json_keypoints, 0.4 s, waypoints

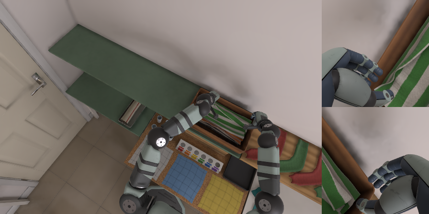R 691 -116 556, 11 2 -99, 98 14 11, 30, tips 13 18 104, 17 60 105, 3 61 105, -11 61 102. L 691 110 529, 11 -3 -99, -96 25 -12, 26, tips 13 -21 105, 18 -60 105, 4 -58 105, -11 -59 102. Base. Camera 132 172 1431, 39 17 -91, 50 -86 6
{"right": {"points": [677.9, -118.1, 675.5, 666.8, -119.4, 553.4, 715.6, -112.6, 559.0], "thumb": [12.6, 18.2, 104.2], "index": [17.4, 60.0, 105.0], "middle": [3.0, 60.7, 105.1], "ring": [-10.6, 60.6, 102.2]}, "left": {"points": [677.4, 113.6, 648.1, 669.0, 116.1, 526.3, 712.9, 104.6, 531.6], "thumb": [12.8, -20.8, 104.6], "index": [17.5, -59.7, 105.1], "middle": [3.5, -58.4, 105.5], "ring": [-10.7, -58.8, 102.2]}, "base": [0.0, 0.0, 0.000]}

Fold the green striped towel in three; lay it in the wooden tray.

{"right": {"points": [645.7, -153.2, 709.4, 631.2, -151.5, 587.7, 678.9, -139.0, 592.3], "thumb": [12.8, 18.3, 104.2], "index": [17.3, 60.5, 105.1], "middle": [3.9, 61.6, 105.0], "ring": [-10.1, 60.4, 101.7]}, "left": {"points": [666.3, 98.4, 647.2, 666.4, 98.0, 526.2, 696.2, 87.3, 530.4], "thumb": [12.9, -28.1, 104.7], "index": [17.5, -53.2, 105.1], "middle": [3.5, -49.3, 105.5], "ring": [-10.7, -50.6, 102.3]}, "base": [0.0, 0.7, 0.000]}
